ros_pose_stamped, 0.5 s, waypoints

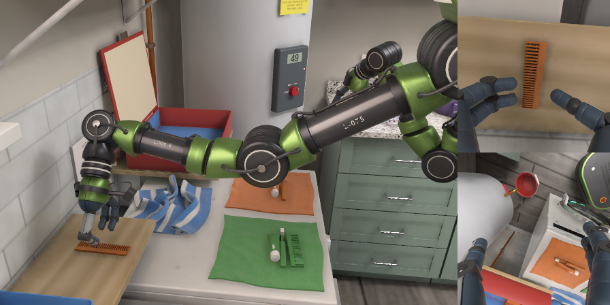R 483 -213 193, 21 1 -98, -87 47 -18, 126, tips 0 -75 146, 12 74 147, -12 74 147. L 605 625 86, 1 1 -100, -57 82 0, 40, tips 0 29 129, 12 -28 131, -12 -27 131. Base. Camera -85 963 628, 62 -67 -42, -73 -68 1
right_pose: {position: {x: 0.4829, y: -0.2133, z: 0.1930}, orientation: {x: -0.514, y: 0.851, z: -0.049, w: 0.093}}
right_gripper: {position: 0.1261}
right_thumb: {thumb_x: 0.0000, thumb_y: -0.0749, thumb_z: 0.1456}
right_index: {index_x: 0.0115, index_y: 0.0737, index_z: 0.1467}
right_middle: {middle_x: -0.0115, middle_y: 0.0737, middle_z: 0.1467}
left_pose: {position: {x: 0.6054, y: 0.6253, z: 0.0862}, orientation: {x: -0.299, y: 0.954, z: 0.001, w: 0.007}}
left_gripper: {position: 0.0397}
left_thumb: {thumb_x: 0.0000, thumb_y: 0.0291, thumb_z: 0.1293}
left_index: {index_x: 0.0115, index_y: -0.0280, index_z: 0.1306}
left_middle: {middle_x: -0.0115, middle_y: -0.0275, middle_z: 0.1309}
base: {forward: 0.0000, left: 0.0000, turn_left: 0.000}

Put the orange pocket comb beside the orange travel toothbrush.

right_index: {index_x: 0.0115, index_y: 0.0736, index_z: 0.1468}
right_middle: {middle_x: -0.0115, middle_y: 0.0736, middle_z: 0.1468}
left_pose: {position: {x: 0.6129, y: 0.6309, z: 0.0529}, orientation: {x: -0.307, y: 0.952, z: 0.000, w: 0.003}}
left_gripper: {position: 0.0396}
left_thumb: {thumb_x: 0.0000, thumb_y: 0.0292, thumb_z: 0.1293}
left_index: {index_x: 0.0115, index_y: -0.0275, index_z: 0.1304}
left_middle: {middle_x: -0.0115, middle_y: -0.0276, middle_z: 0.1308}
base: {forward: 0.0001, left: 0.0001, turn_left: 0.000}
